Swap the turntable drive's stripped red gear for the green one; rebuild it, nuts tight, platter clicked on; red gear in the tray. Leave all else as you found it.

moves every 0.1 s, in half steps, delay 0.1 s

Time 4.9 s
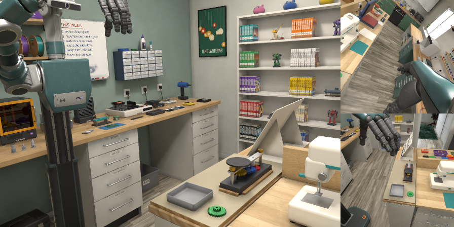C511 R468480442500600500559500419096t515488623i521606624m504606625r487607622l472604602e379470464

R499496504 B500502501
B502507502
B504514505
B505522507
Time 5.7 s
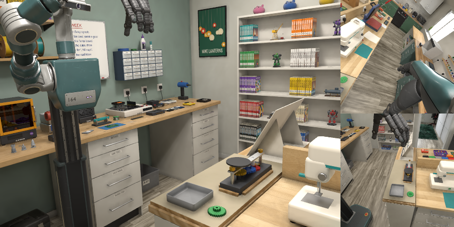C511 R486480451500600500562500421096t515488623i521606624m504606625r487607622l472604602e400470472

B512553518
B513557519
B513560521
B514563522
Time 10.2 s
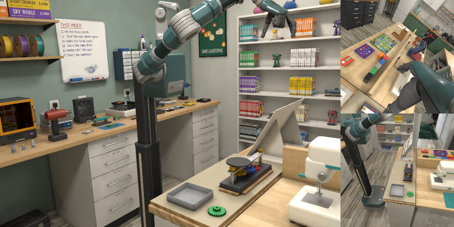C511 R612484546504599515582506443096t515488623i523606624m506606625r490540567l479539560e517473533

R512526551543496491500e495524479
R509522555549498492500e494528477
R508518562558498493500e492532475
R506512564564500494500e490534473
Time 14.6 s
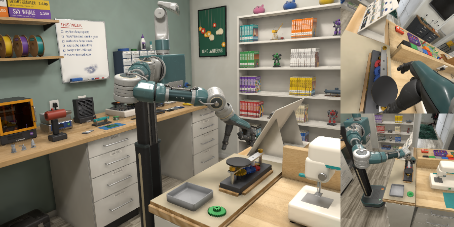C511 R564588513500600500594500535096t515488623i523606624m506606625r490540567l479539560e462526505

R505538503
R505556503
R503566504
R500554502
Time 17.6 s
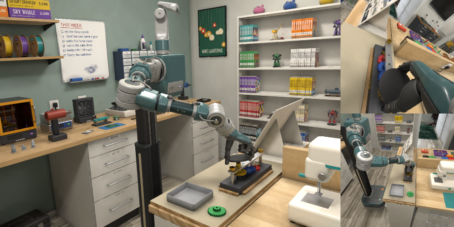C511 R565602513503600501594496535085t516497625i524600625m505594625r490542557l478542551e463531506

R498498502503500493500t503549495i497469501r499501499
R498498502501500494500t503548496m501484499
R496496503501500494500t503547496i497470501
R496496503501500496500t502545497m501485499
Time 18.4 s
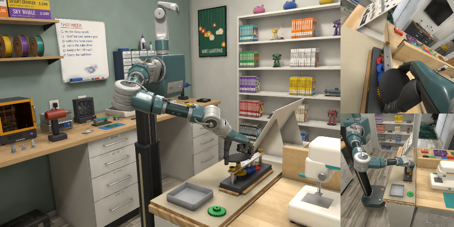C511 R565601513509599504593490535086t516496625i524600625m506594626r489543556l478542551e460532507

hold
R501498506t502542498i497472502
R499498508
hold
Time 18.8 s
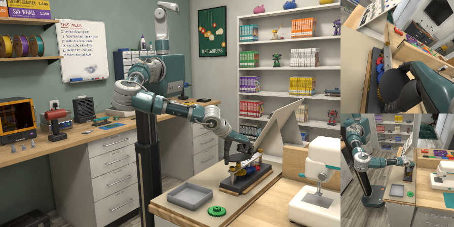C511 R565601514509599504593490535086t515497625i524600625m506594626r489543556l478542551e460532507

hold
hold
R501492504498500502500t502541498m501487499
R503488504497500507500
R503486506495500509500e512482496
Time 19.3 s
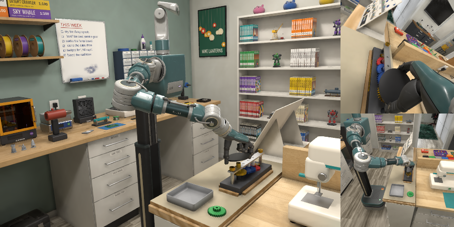C511 R565600514507600503593492535086t515497625i524600625m506594626r489543556l478542551e461532506

R503486504495500509500t503540499
R503484504497500509500
R501488504497500509500t502539499i497473502m501488500
R500490502
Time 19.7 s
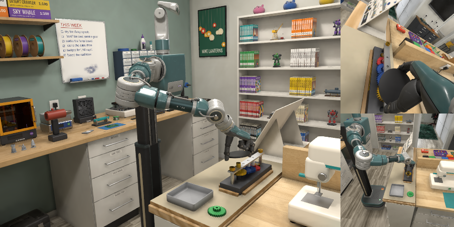C511 R565597514501600500594499535086t515496625i524600625m506594626r489543556l478542551e464529506

hold
hold
hold
R485500508
R468502513500504502500
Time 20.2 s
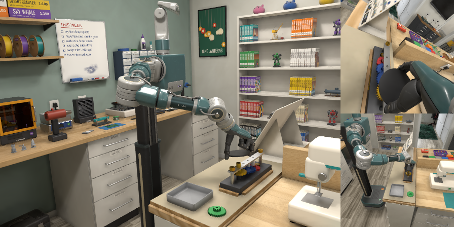C511 R565597514500600500594500535086t515496625i524600625m506594626r489543556l478542551e463528506

R442504519500524502500
R425508524498546500500
R423514526498560500500t503540499i497472502m501487500e416498517
R435520526500564500500e430518521
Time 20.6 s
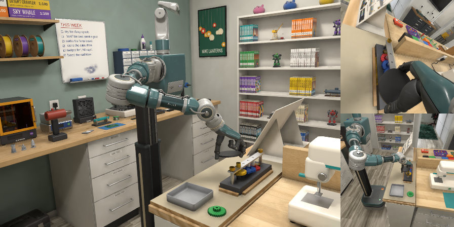C511 R552599517500600500599500513086t515496625i524600625m506594626r489543556l478542551e448526508

R447526521500568502500e449534522
R452542516500574502500e463546522
R454556513498578500500e480546517
R452566516498570498500
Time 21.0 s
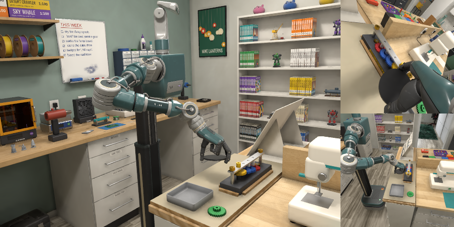C511 R540606521499600501593501462086t515496625i523600625m506594626r489543556l478542551e440535512

R448572518498552498500
R452572518498532500500
R468562513
R483546507
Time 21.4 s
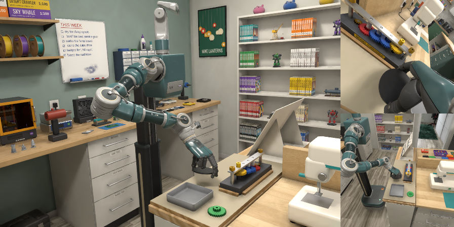C511 R530621524500600500575500434086t515496625i523600625m506594626r489543556l478542551e439542515

R492530503
R498516502t501521502i498485502m501494500
R501508504t500499500i500500501m500499500
Ri500501500m500501500
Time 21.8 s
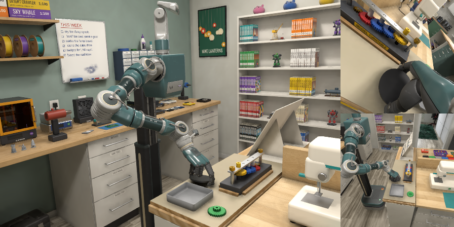C511 R529627524500600500575500434087t515495624i523600625m506593626r489543556l478542551e439544516

Rt500500501i500502500m500502500
Rt500500501i500501500m500503501
Rt500500501i500502500m501504500
Rt500496499i500504499m501513500r500500503l501498502
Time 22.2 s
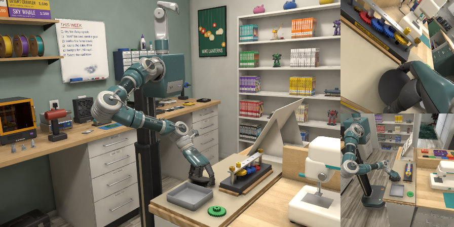C511 R529627525500600500575500434093t515491624i524603625m505594626r489543556l478542551e439544516

Ri500504499m501516499r500499504l500499503
Rt500496499m501516499r500498507l501498506
Rt500499500i500499500m501510498l500500504
Rr500500504l500500502
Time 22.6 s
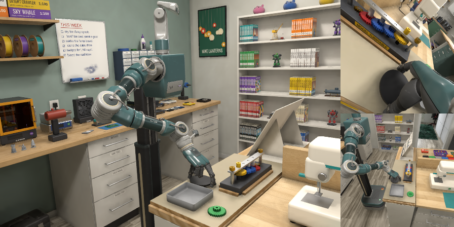C511 R529627525500600500575500434096t515487623i524608624m506610625r490541561l478540556e439544516

Rm500498500r500500502l500500502
Rm500494501r500500502
hold
Rr500500502l501500501
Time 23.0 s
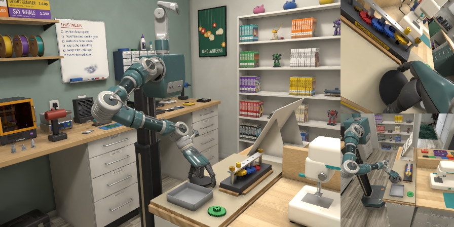C511 R529627525500600500575500434096t515488623i524605624m507609625r490541565l478540558e439544516

Rm499497500
hold
R498500502l500499501
R498504502
Rm500500501
Rm500500501
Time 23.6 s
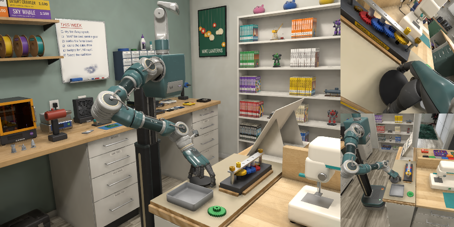C511 R529628525500600500575500434096t515488623i524606624m506606625r490541566l478539560e439544516

hold
hold
R500488502
R502468502502504502500t500502501i500493502m500498500
R513438494500516500500t500508502i500487502m500492500
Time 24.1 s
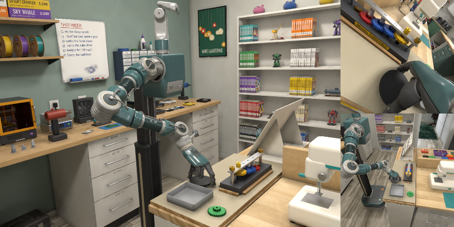C511 R529626524500600500575500434096t515488623i524605624m506606626r490541566l478539560e438543515

R526418486500532500500t500511501i500485501m500489500
R539408478500554500500t500513501i500489500m500488500e546504485
R548408472500572500500t500511500i500490500m500489500e576522484
R561424462498582502500t500510500i500489500m500488500e603540488
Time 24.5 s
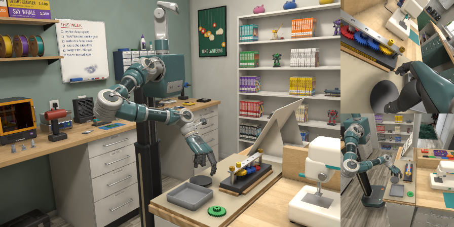C511 R535609520501600500552500414075t515501625i524589626m506593626r490541566l478539560e448544513

R570448455498582502500t500510500i500489500m500488500e623546497
R577474451498576502500t500510500i500489500m500488500e624542505
R576492454498564500500t500509500i500495500m500488500
R559500464498540500500t500509500i500494500m500495500
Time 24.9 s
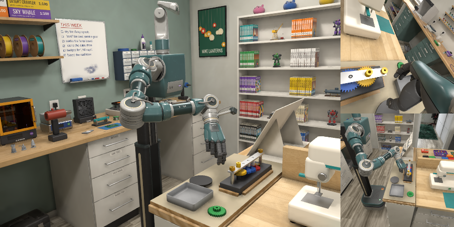C511 R550600510500600501497501400049t515513625i524575626m506578626r490541566l478539560e473553513

R537500476498518500500t500509500m500494500
R517500489t500505499i500494499m500496499r500500499
Rt502523494i499487497m500485496r500500497l501501498
Rt500503499i500498499m500498499r500499500l501500500
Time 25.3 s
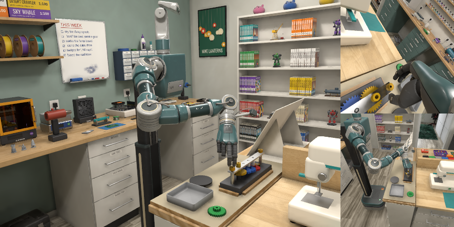C511 R557600505500600500484500401032t515523624i524569625m506571625r490541566l478539560e479554514

R501498504500500500500t499497501i500504501m500502501r500500501
hold
R500500502m500503501
R502514502
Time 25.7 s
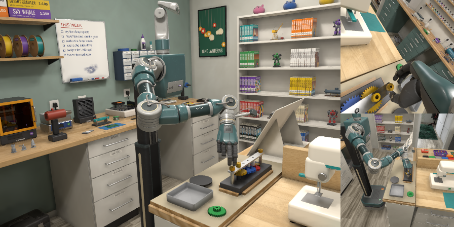C511 R557600505500600500484500401031t515524624i524570626m506570625r490540566l479539560e480554514

R502526502t500504500i500496500m500497500
R502530502t500509500i500491500m500491500
R500526500t500504500i500497500m500499500
R498516502t501512497i499494498m500495498r500500498l500501499
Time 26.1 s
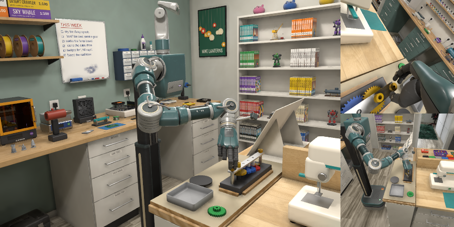C511 R558605505499600500484500401021t515529625i524565626m506565625r490540566l479539560e480556516

Rt500503500i500495500m500496500r501500500l500501500
Rt500500501i500496500m500496500r500499500
R500498502500498498500t500501500i500500499m500501500r500500501
R501500504500486500500t501514495i499496497m500496497r500500498l500500498
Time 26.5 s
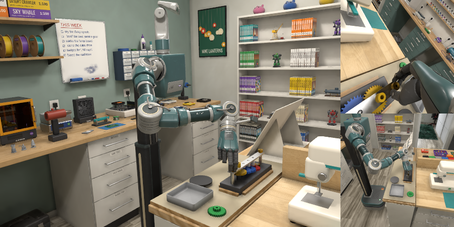C511 R558606505500600500484500401017t515531625i524562626m506563625r490540566l479540559e479556516

R499500504500472500500t503524490i499491496m500491495r500500497
R498498502500466500500t503525489i498489496m500489495l501500497e472482486
R500498500500468498500t502524490i498488496m499488495r500500497
R500496500500468498500r500500497l501501498
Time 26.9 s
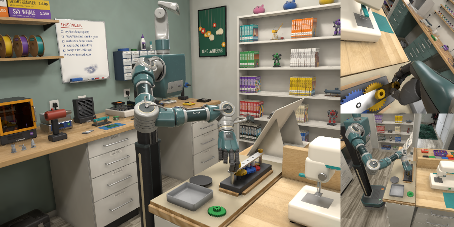C511 R558607505500600500503500400013t517535623i523562624m507563624r490540563l479540557e474554514

R500496500500468500500m499489496l500500498
R500498502500478500500t500524490r500500497l500500498
hold
Rr500501497l500501498
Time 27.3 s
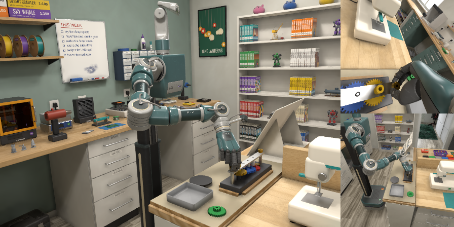C511 R558607505500600500522500402012t517534624i523561624m505562624r490540560l479540554e470552513

hold
R500498502500498500500t500523490i499489497m500490496l500501498
R500498500500484500500t499522491i499490497m500491496r500501498l500501498
R500498500500466500500t499520492i499491498
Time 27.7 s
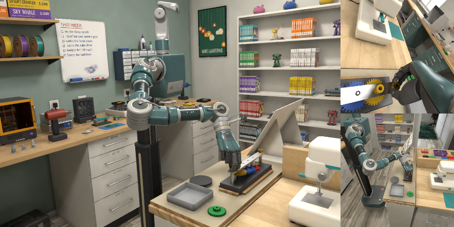C511 R558607505500600500526500403012t516534624i524560624m505562624r490541557l478541552e469552512

R500498500500436500500i498492497m501492496r499501499e448466488
R500498500500410500500t500519493i498493498m501492497r499502499
R498498502502398498500
R500498502502400498500i499494498m500493498e450450490
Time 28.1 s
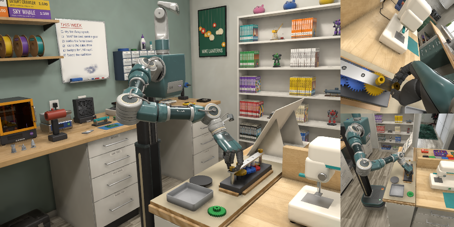C511 R557606505499600500575501434013t515533624i523560625m507562624r490543556l478542551e458544510

R500498502502412498500m499493497e474446488
R502498502502426498500e494446487
R502498502502434498500e506450487
R502498502500436498500
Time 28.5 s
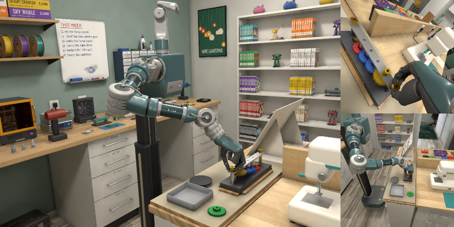C511 R557607505499600501599501485013t515533624i523560625m506562624r490543556l478542551e455533508

R502498502500438498500e515482494
R502498502500438498500
R502498502502434500500
R504496501502424500500
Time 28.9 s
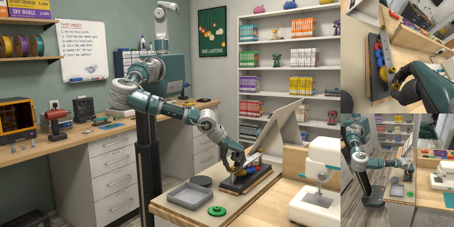C511 R557607505499600500595501531013t516533624i523560625m506562624r490543556l478542551e459532507

R505496503502414498500
R505496503502406498500
R505496505502398498500e592516504
R505496505502394498500t498519493
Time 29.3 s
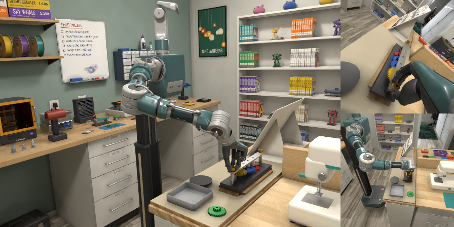C511 R557607504500600500556501583013t516533624i523561625m506562624r490543556l478542551e473536507

R505496507502394500500
R505496507502394500500
R505496507500392500500e609492525
R503496508500392500500
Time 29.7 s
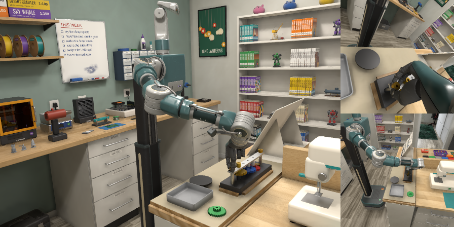C511 R557607504500600500482500598013t516534624i523561625m506562624r490543556l478542551e494537511

R504494510500394500500
R504496510502394500500
R502496510502394500500t498516495i499494498m500494498e549484519
R502494510500414502500t499507498i500497499m500497499
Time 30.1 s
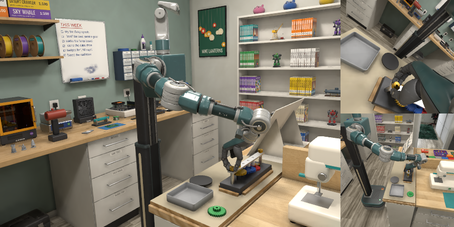C511 R557607504501600500418501558013t516534624i523561625m506562624r490543556l478542551e506534515

R502496510500442502500t500499500i500501500m500501500
R501496508500470500500i500501500
R499496508500488500500t499498500i499501500m500502500
R499498506t499498500i500502500m500502500
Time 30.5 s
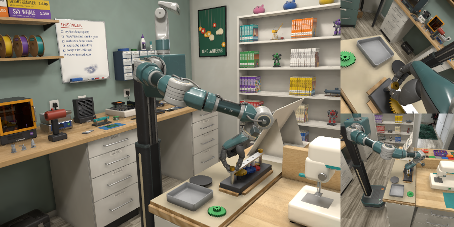C511 R558606505500600500406500533018t517531624i523563625m506564624r490543556l478542551e508533515

Rt499496500i500504500m500505500
Rt499493500i500507500m500505500r500499502l500500503
Rt499494500i500505500r500498506l501498505
Rm500502501r500498505l501497505
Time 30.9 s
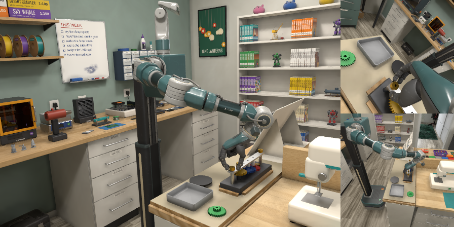C511 R558606505500600500406500533030t516525624i523570625m506569625r490542558l478541553e508533516

R496498503r500497504l501498504
Rm501501500r500498503l500500503
R498498502r500499503l500500502
Rm500501500l500500502
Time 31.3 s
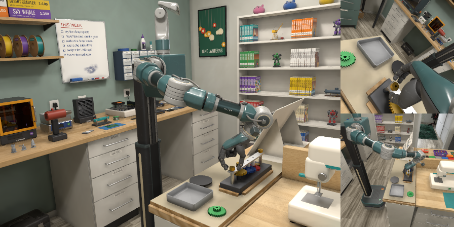C511 R557606505500600500406500533032t515523624i523570625m507570625r490539564l478539558e508533515

hold
R498496502500506500500r500501501
R498488502500520500500r500501501
R498484502500542500500r500501501
R500488502500572500500r500500501
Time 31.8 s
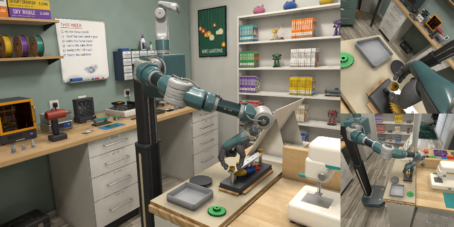C511 R557605504500600500410500543032t515523624i523570625m506571625r490540565l478539559e507533515

R498496502498594500500r500500501
R498500502498604500500e457510482
R498498502500604500500
R499498504500604500500
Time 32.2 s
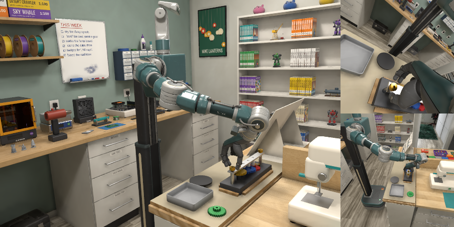C511 R558604504500600500458500591032t515523624i523570625m506571625r490540566l478539559e498535512

R497500505500604500500e409508478
R499498504500606500500
R501498504498606498500
R499500504498604498500e397492490
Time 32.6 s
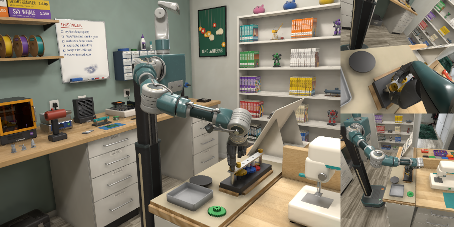C511 R557604504499600500533500594032t515523624i523570625m506571625r490540566l478539559e477536507

R499498504498600498500
R501498504500594500500
R501500504500588500500e441474499
R499500504498578500500
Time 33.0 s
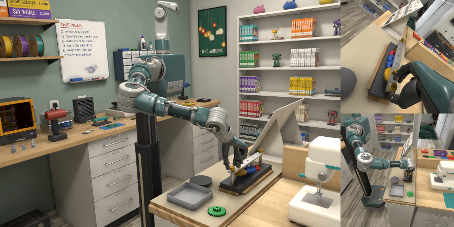C511 R557604504499600500587501549032t515523624i523570625m506571625r490540566l478539559e461532507

R499498504498568498500
R499500506500562498500
R501500506500562500500e482504503
R501500506500564502500e487524506
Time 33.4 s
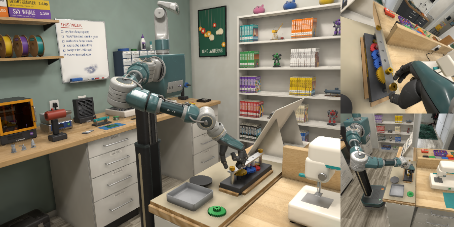C511 R557604504500600500600500501032t515523624i523570625m506571625r490540566l478539559e455530507

R501498504498568500500
R500498502498574500500
R500498502498584500500
R500498502498592500500
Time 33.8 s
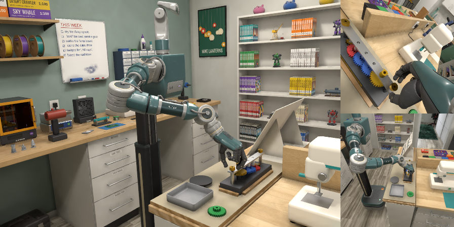C511 R557604505499600501588501452032t515523624i523570625m506571625r490540566l478539559e457536508

R500498502498600500500
R500500502498604500500e574538507
R500500502498606502500
R500500502498600502500t500503500i500497500m500497500
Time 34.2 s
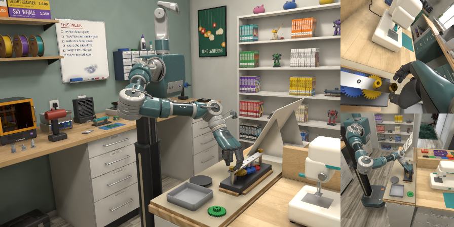C511 R557604505501600501533500405032t515523624i523570625m506571625r490540566l478539559e471544509

R499508504498576502500t500508500i500492500m500491500
R499512504498548502500t500511500i500489500m500488500e542518512
R498508502500522502500t500505499i500498499m500498499r500500499
R498502502t500498500i500499500m500499500r500501500
